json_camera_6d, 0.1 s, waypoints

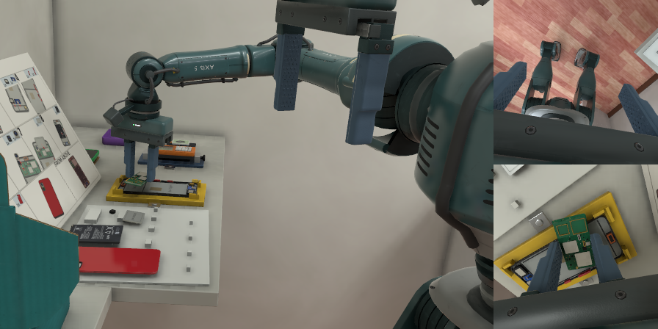R -214 17 1061, -11 93 34, -96 -19 22, 35. L 65 -48 478, -8 95 31, -44 -32 84, 110. Camera 421, 8 -95 -31
{"right": {"position": [-0.214, 0.017, 1.061], "rotation": [-0.275, 0.304, -0.912, -0.955, -0.194, 0.223], "gripper": 0.035}, "left": {"position": [0.065, -0.048, 0.478], "rotation": [-0.893, 0.073, -0.444, -0.443, -0.316, 0.839], "gripper": 0.110}}

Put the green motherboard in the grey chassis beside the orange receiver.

{"right": {"position": [-0.228, 0.018, 1.087], "rotation": [-0.020, 0.312, -0.950, -0.992, -0.128, -0.021], "gripper": 0.032}, "left": {"position": [0.065, -0.048, 0.478], "rotation": [-0.891, 0.074, -0.448, -0.447, -0.315, 0.837], "gripper": 0.110}}
